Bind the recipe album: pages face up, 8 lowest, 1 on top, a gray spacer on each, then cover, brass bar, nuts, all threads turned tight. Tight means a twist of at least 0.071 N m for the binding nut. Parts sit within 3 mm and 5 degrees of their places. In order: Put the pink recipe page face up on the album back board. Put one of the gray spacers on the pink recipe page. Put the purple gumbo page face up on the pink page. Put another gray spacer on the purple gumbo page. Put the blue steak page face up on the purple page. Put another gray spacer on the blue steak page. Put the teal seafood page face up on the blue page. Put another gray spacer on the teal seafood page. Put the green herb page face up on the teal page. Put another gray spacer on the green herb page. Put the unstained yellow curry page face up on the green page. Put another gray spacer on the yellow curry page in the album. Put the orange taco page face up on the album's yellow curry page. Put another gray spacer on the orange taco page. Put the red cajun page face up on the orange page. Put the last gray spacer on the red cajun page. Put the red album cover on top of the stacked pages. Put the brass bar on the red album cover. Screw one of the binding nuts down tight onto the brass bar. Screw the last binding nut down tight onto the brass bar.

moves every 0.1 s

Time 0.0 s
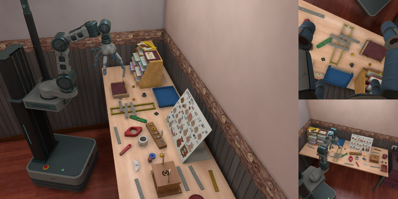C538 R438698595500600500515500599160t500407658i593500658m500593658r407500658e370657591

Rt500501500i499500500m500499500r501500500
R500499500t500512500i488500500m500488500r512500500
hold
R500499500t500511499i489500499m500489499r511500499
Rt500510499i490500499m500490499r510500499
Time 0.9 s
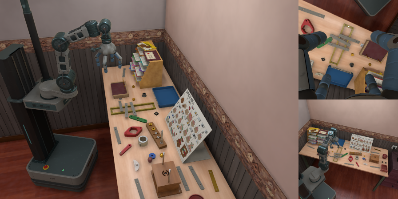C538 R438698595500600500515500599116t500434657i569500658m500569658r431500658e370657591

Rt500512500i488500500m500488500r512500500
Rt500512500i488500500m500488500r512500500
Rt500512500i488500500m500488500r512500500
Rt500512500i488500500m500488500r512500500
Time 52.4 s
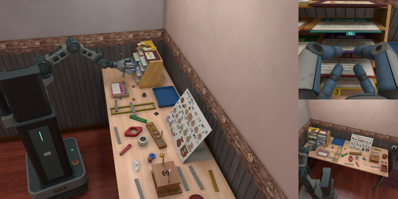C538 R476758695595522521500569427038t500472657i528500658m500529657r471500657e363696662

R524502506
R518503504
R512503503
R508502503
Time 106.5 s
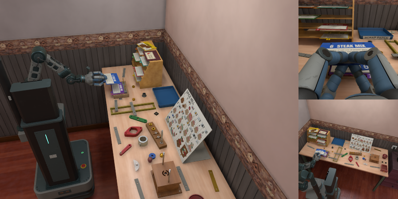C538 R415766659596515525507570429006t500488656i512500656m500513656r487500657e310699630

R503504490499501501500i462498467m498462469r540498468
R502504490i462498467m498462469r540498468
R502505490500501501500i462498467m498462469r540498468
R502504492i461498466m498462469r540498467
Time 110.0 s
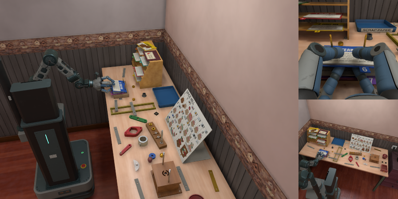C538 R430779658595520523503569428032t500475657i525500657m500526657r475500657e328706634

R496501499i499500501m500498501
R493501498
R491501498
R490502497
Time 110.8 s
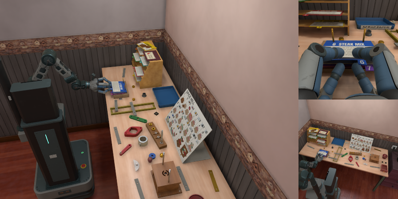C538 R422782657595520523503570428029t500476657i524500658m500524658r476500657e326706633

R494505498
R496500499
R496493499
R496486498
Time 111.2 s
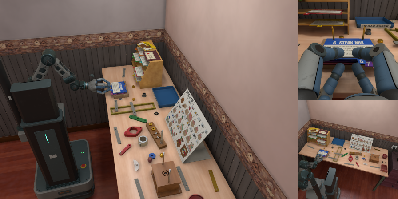C538 R420781656595520523503570428029t500476657i524500658m500524658r476500657e324705633

R495481498
R495480499
R495484499
R497490500
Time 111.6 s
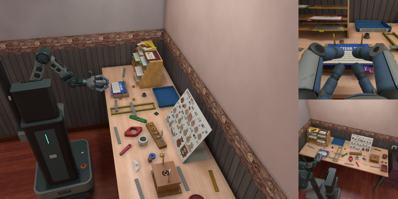C538 R418774656595520523503570428029t500476657i524500658m500524658r476500657e317701631

hold
hold
hold
hold
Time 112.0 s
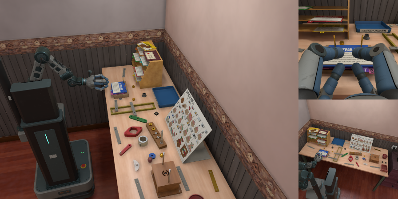C538 R418773656595520523503570428029t500476657i524500658m500524658r476500657e316700631

R499493499t500493500i507500500m500508500r493500500
R497485499
R495476499
R494468499
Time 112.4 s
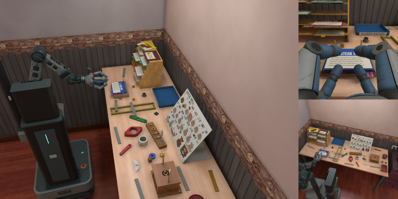C538 R416765655595520523503569428043t500469657i530500658m500531658r469500657e311698630

R492459498
R491453497
R492456498e461494486
R493463498
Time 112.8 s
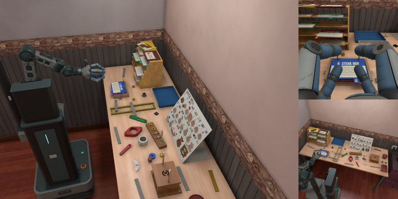C538 R413747655595520523503569428044t500469657i531500658m500532658r469500657e294694626

R495472498
R497481500
R499490500
hold
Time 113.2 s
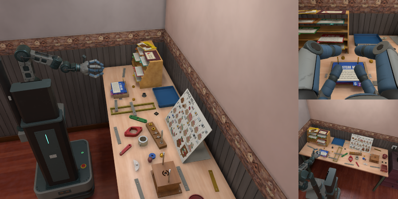C538 R412740654595520523503569428044t500469657i531500658m500532658r469500657e287693624

hold
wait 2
R503501501498500501500
R507503502496500502500
R513505503494500503500
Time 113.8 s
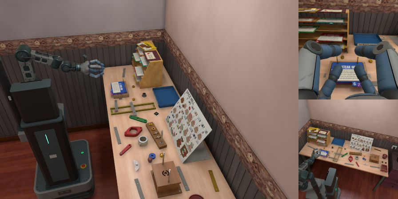C538 R413741654595522522502567426044t500469657i531500658m500532658r469500657e289693624

R518508504491500504500
R523510505488499505500
R527511505486498506500e526501517
R532513504484497507500e531501519
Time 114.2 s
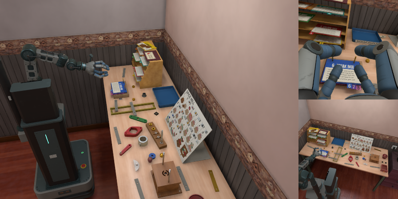C538 R422745656593532519498554416044t500469657i531500658m500532658r469500657e298694629

R537515503482497509500e537502518
R539516501480496510500e542503516
R541517498479494511500e547503515
R543519495479492512500e551504513
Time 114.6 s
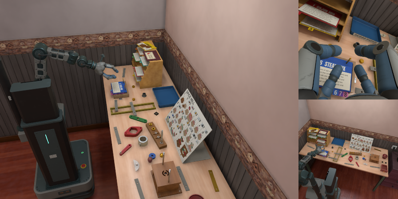C538 R438752656586550513498528404044t500469657i531500658m500532658r469500657e315695636

R543519491479491513500e556506511
R543519487479489515500e557507506
R542518482480487516500e561509502
R540518477481486516500e561508497
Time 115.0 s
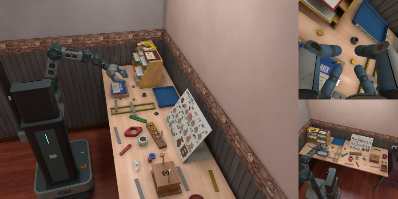C538 R456761650571570506511498401044t500469657i531500658m500532658r469500657e340698639

R537517474482485516500e560509493
R534516470483484517500e560511489
R529515466485483517500e558512485
R525513463487482517500e555512481
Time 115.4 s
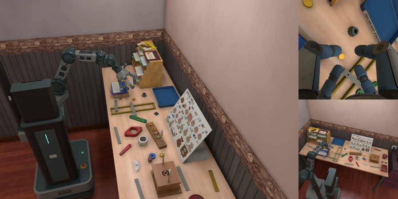C538 R470769638550587501537480409044t500469657i531500658m500532658r469500657e365702634

R520511461489482517500e552512477
R516509461492482517500e548513474
R511507461494483516500e543513473
R507506462495483514500e537512473
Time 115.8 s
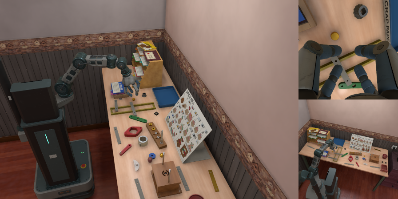C538 R476773621527596499564481425044t500469657i531500658m500532658r469500657e385708624

R504505465496484513500e533512474
R502503467498486512500e529512474
R500502471499488511500e524510476
R498501474499490509500e520508480
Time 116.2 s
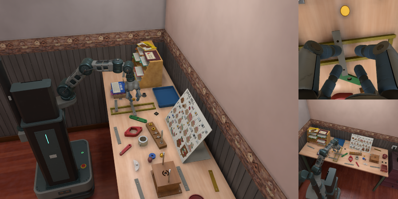C538 R476774607510599499581491442044t500469657i531500658m500532658r469500657e397712613

R497501479500491508500e515507481
R497500484500493506500
R498500488500496504500
R499499494500498502500
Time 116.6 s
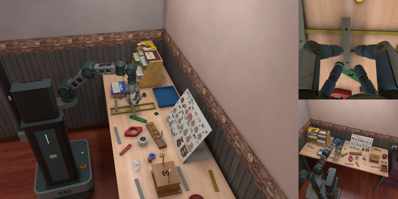C538 R475774599501600500587499450044t500469657i531500658m500532658r469500657e402715607

R500500498500499501500
hold
hold
hold
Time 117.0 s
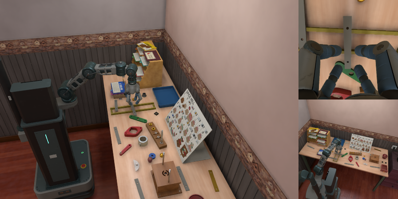C538 R475774599500600500587500451044t500469657i531500658m500532658r469500657e403715607

hold
R500508498
R500516497500499500500
R500523496
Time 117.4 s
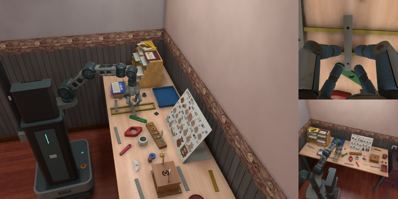C538 R475779598500600500588500452044t500469657i531500658m500532658r469500657e403716606

R500525496
R500523498500499500500
R500518499
R500512499
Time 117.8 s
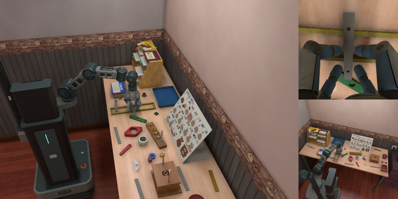C538 R475788597500600500588500453044t500469657i531500658m500532658r469500657e403717606

R500507499
R500504500
hold
hold
Rt500504500i494500500m500494500r505500500
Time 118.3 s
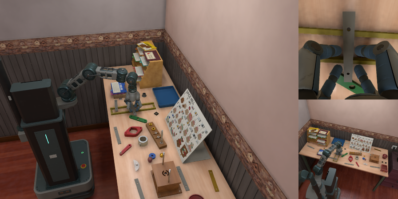C538 R475789597500600500588500453044t500469657i531500658m500532658r469500657e403717606

hold
Rt500504500m500494500r505500500
Rt500504500i494500499m500499499r505500500
Rt500504500i494500500m500499499r505500500
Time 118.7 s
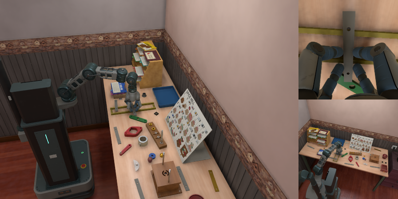C538 R475789597500600500588500452035t500473657i525500658m500528658r474500657e403717606

Rt500504500r505500500
Rt500504500i495500500r505500500
Rt500504501i494500500r500500499
Rt500504500i493500499r500500499
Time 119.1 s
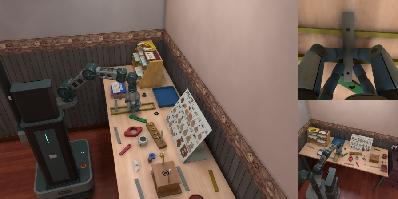C538 R475789597500600500588500453030t500478658i521500659m500528658r476500658e403717606

Rt500505500i492500499
Rt500506499i492500498
Rt500502499i491500498
Rt500501499i490500498
hold
Ri489500497
Ri488500497
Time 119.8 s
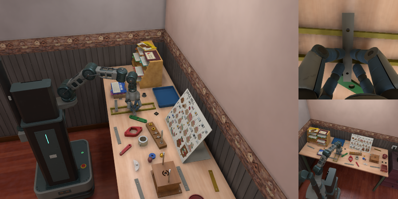C538 R475789597500600500588500453030t500478658i517500661m500527657r476500657e403717606

hold
Rt500503499i491500496m500499500r501500500
Rt500509496i483500491m500490496r510500496
Rt500514493i475500485m500482492r518500492
Rt500518491i470500482m500479490r522500489
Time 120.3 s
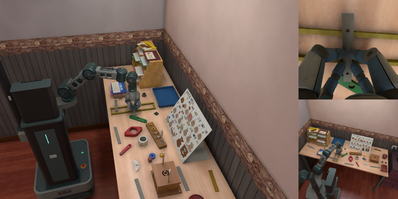C538 R475789597500600500588500453018t500479658i517500660m500516653r478500657e403717606

Rr521500489
R500502499m500493496
R500499499m500499500
R500494499500500500500
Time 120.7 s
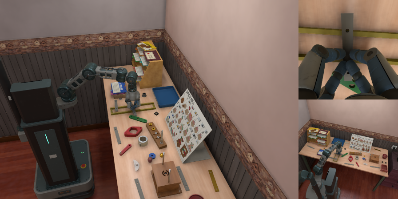C538 R475788597500600500588500453008t500479658i517500660m500506648r488500653e403717606

R500487500
R500480500i471500482r510500494
R500472500
R499467501
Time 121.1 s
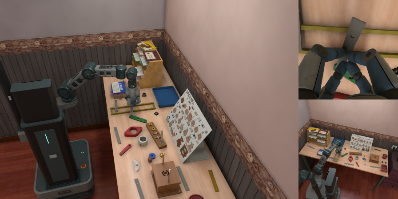C538 R475779597500600500588500452013t500477659i509500657m500508649r488500652e403716606

R497465506
R494467512i481500488
R490471519
R485475526500501500500i485500490m500492496
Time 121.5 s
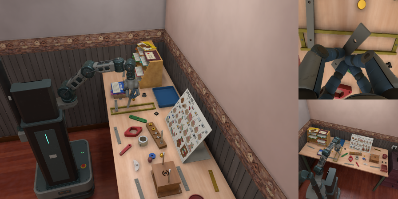C538 R472765603500600500588500452017t500477659i503500654m500514652r490500652e401713607

R481480535
R478484540500501500500
R476489543
R475492544500501501500e477486520
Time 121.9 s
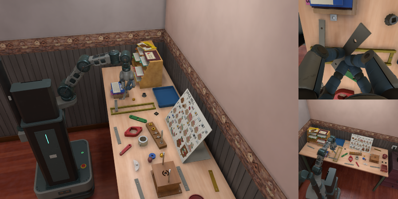C538 R462759620501600500587500451017t500477659i504500654m500513652r490500651e392707617

R476496545500502501500e478486516
R477501544e480486510
R476506545e481488507
R476509544500501500500e482492511
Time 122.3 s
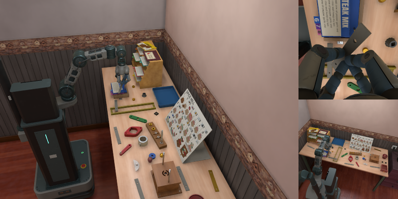C538 R453760639500600500586500450017t500477659i504500654m500513652r490500651e383702622

R476512543
R477514542500501500500
R481512535
R484510528
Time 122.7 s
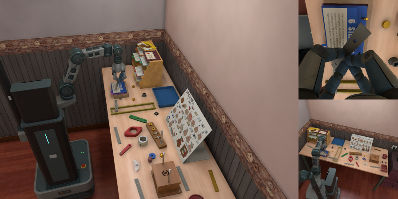C538 R444765656500600500586500448017t500477659i504500654m500513652r490500651e377700629

R488507520
R492505514
R496502507
hold
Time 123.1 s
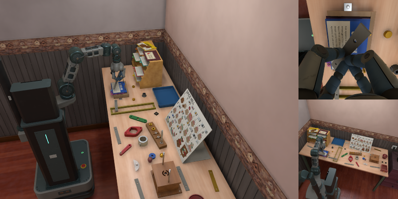C538 R441767661500600500586500448017t500477659i504500654m500513652r490500651e375700632

R500500500501501500500
hold
hold
hold
hold
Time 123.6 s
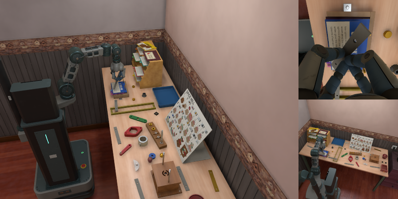C538 R441767661500600500585500448017t500477659i504500654m500513652r490500651e375700632

Re505500492
Re509499486
R501499499e510499484
Re510500485
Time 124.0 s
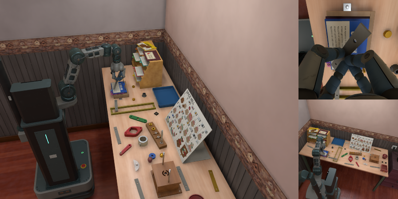C538 R441767661500600500585500448017t500477659i504500654m500513652r490500651e377700627

R500500500e509501486
Re509502486
R500500500e510503486
Re510504487
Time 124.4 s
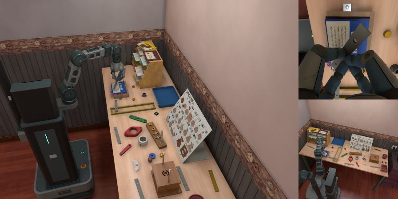C538 R441767661500600500585500448017t500477659i504500654m500513652r490500651e381700621

Re510505488
Re509506489
Re509507490
Re509508491
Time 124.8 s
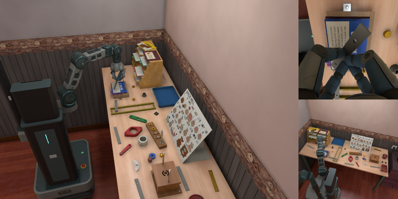C538 R441767661500600500585500448017t500477659i504500654m500513652r490500651e384703617

Re509510492
R501500500e509511493
Re510515491
Re509516492
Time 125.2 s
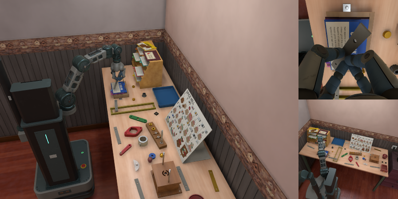C538 R441767661500600500585500448017t500477659i504500654m500513652r490500651e387707614

R500500500500499500500e509513494
R500500496499498501500e510510495
R502500487497496501500e511507494
R504500480495494501500e511505494
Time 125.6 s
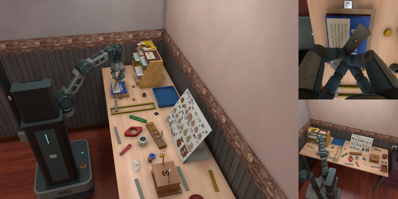C538 R442767659500600498587499450017t500477659i503500654m500514652r490500651e391713611

R505500475494493501500e509504493
R505500471493491501500e509504493
R506498468492490501500e508501493
R507498467491490501500
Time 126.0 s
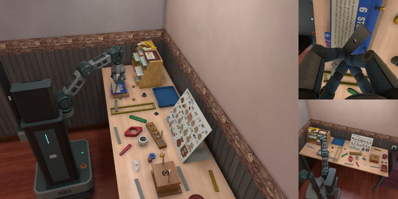C538 R444766646500599488592495462017t500477659i503500654m500514652r490500651e395715608

R507500469491491501500
R509501470492492501500
R512503472493492501500
R516505473494493501500
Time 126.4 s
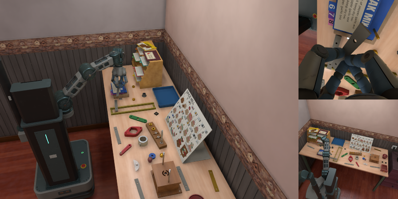C538 R448767633501597477596492475017t500477659i503500654m500514652r490500651e398717605

R519507475494494501500
R521508477495495501500
R523509478496496500500
R523509477496496500500
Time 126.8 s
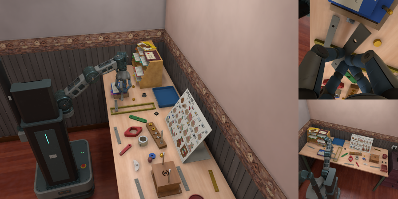C538 R457770623502595470598492483017t500477659i503500654m500514652r490500651e405723603

R523509478496495500500
R523509479496495500500
R523509478496496500500
R522510478496496500500
